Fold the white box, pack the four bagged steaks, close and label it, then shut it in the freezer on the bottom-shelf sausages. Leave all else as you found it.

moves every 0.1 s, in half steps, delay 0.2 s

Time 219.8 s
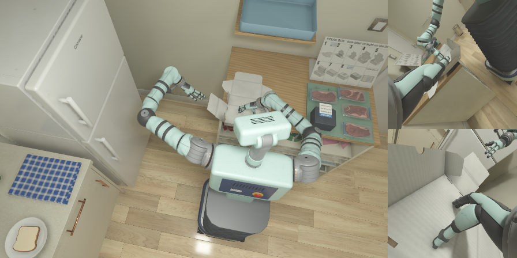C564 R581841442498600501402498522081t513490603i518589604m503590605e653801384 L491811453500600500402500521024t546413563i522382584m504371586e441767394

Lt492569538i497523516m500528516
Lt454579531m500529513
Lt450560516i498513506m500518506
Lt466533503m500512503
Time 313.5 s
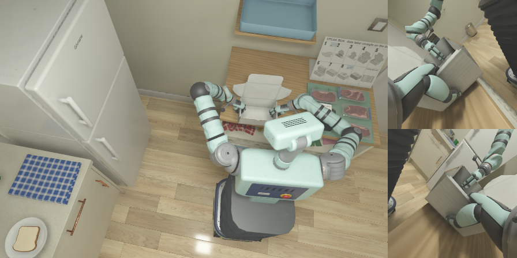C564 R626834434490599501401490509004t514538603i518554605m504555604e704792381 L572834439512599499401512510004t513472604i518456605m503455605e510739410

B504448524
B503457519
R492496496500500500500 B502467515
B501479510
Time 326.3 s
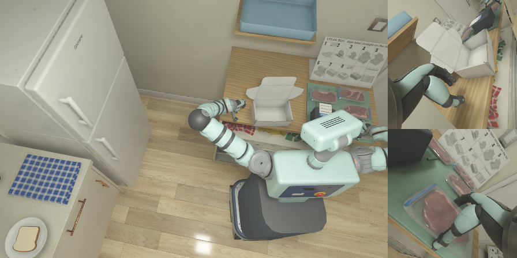C564 R741839409501600501522499597081t513488603i518596600m503595603e753740340 L563810431513598511426517436035t513485604i518437605m503437605e504725368

Rt501525504i500484505m500490502
Rt501525503
Ri499487504
hold
Rt500523503m500490502
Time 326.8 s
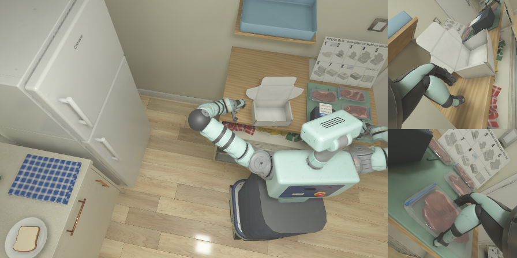C564 R741839409501600501522498597081t513492603i518594601m503594603e753740340 L563810431513598511425517436035t513485604i518437605m503437605e504725368

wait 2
R500490500
R502478499
R500460497
R499444498
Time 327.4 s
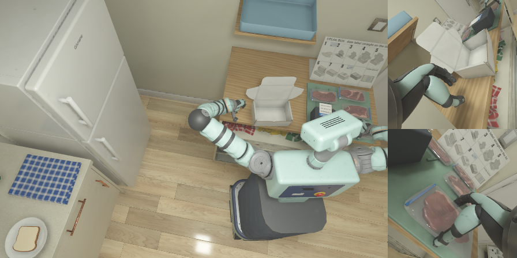C564 R742837409501600501522499597081t513491604i517594601m503594603e753739339 L563810431513598511425517436035t513485604i518437605m503437605e504725368

R499432498
R499426498
R496426501
R487428503
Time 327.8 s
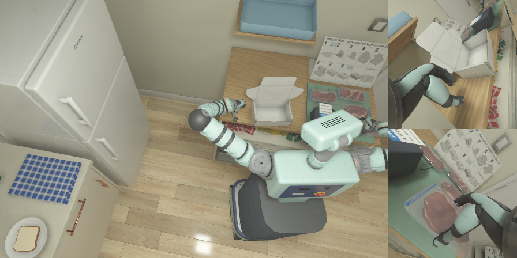C564 R742824409501600501522498597081t513491604i517594601m503594603e749730333 L563810431513598511425517436035t513485604i518437605m503437605e504725368

R457444511500498500500
R425460519500496500500
R410470524501494502500
R407474524501494502500
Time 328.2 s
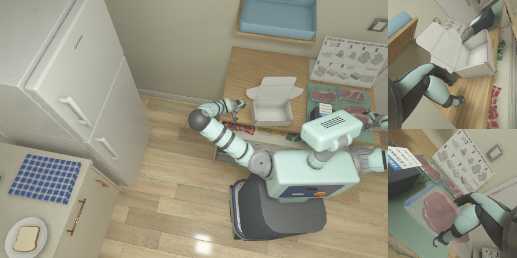C564 R732812411502600501521498598081t513491604i517594601m503594603e745724331 L563810431513598511426517436035t513485604i518437605m503437605e504725368

R404484523500494500500
R403492525
R403496525500496503500
R406498525500494503500
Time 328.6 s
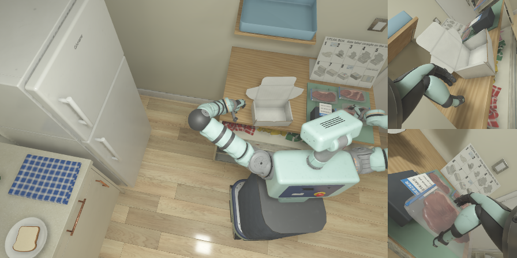C564 R711808417502600501517499598081t513491604i517594601m503594603e751735341 L563810431513598511426517436035t513485604i518437605m503437605e504725368

R404500526500494500500e506604605
R401500526502494499500
R400498524502494499500
R400498524500496500500
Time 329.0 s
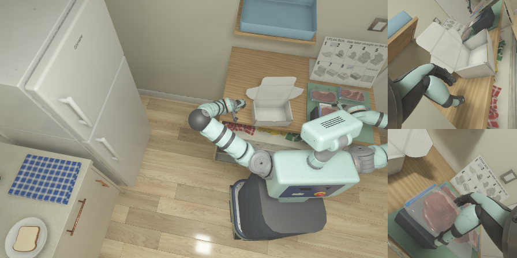C564 R690809423501600501513499599081t513491604i517594601m503594603e752758364 L563810431513599511426517435035t513485604i518437605m503437605e504725368

R400498524500496500500
R400498524500494500500
R402500523500494500500
R403498525501494502500
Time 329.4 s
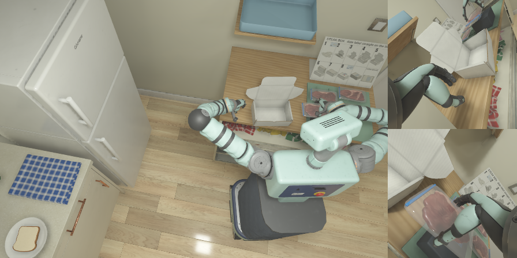C564 R667809428501600500510500600081t513491604i517594601m503594603e738769388 L563810431513598511426517436035t513485604i518437605m503437605e504725368

R403498525501494502500
R403500525501494502500
R404500523
R406500519501496502500
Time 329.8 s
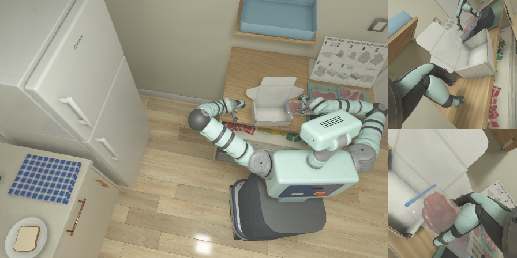C564 R645810434501600500506500600081t513491604i517594601m503594603e718771404 L563810431513598511426517436035t513485604i518437605m503437605e504725368

R407506514500494503500e411520531
R409512507500494503500e414524523
R423512502e426518515
R443508501501498502500
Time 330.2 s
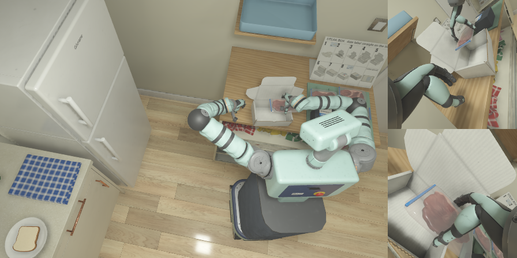C564 R623812438501600499502501600081t513491604i517594601m503594603e698774412 L563810431513598511426517436035t513485604i518437605m503437605e504725368

R472502501501498502500
Rt499523502i500487503m501490501
R504498499
hold
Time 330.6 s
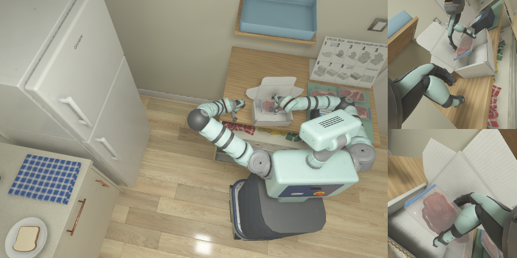C564 R615814438501600500501500600081t513492604i517594601m503594603e690775413 L563810431513598511426517436035t513485604i518437605m503437605e504725368

hold
hold
R503496497
hold
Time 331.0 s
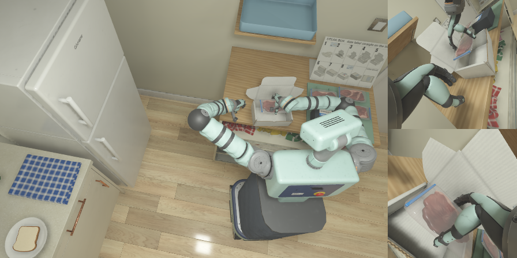C564 R615814438500600500501500600081t512492603i518594601m504594603e690775413 L563810431513598511426517436035t513485604i518437605m503437605e504725368

hold
hold
R504510492
R503524485t501523503m500489502
R500542484
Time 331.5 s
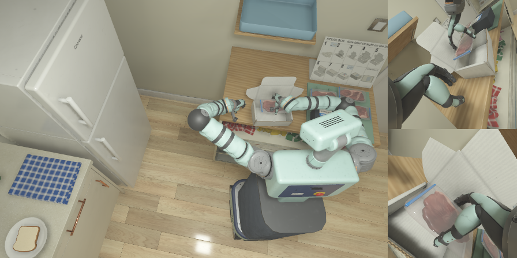C564 R616815437500600500501500600081t512492603i518594601m504594603e690776413 L563810431513598511426517436035t513485604i518437605m503437605e504725368

R501556486
R504564492
R502566496
R500560497
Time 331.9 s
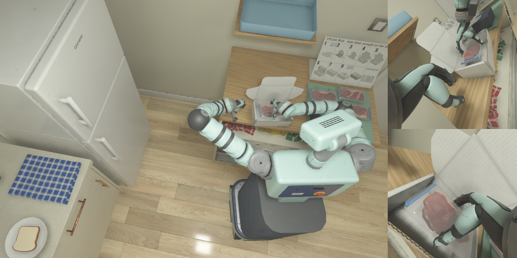C564 R616827435501600500501500600081t512491603i518593601m504594603e691784411 L563810431513598511426517436035t513485604i518437605m503437605e504725368

R503550497
R503534497
R502518496
R502506499t502523503
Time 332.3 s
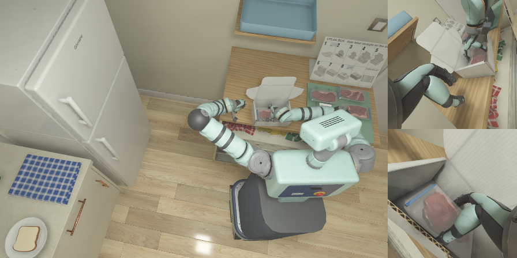C564 R616839435501600500501500600081t512491603i518593601m504594603e690791408 L563810431513598511426517436035t513485604i518437605m503437605e504725368

R502498499
hold
hold
Rt500518503i499490503m499492501
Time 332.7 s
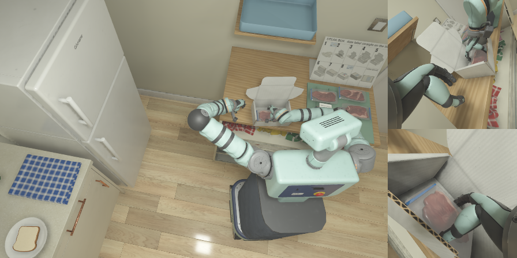C564 R616840435500600500501500600081t513491604i518593601m504593603e690792408 L563810431513598511426517436035t513485604i518437605m503437605e504725368

Rt500506501i500497501m500497500
Rt500499500i500501500m500501500
Rt500499500i500502499m501502499
Rt500499500i500502499m500502499
Rt500499500i500502498m500503498
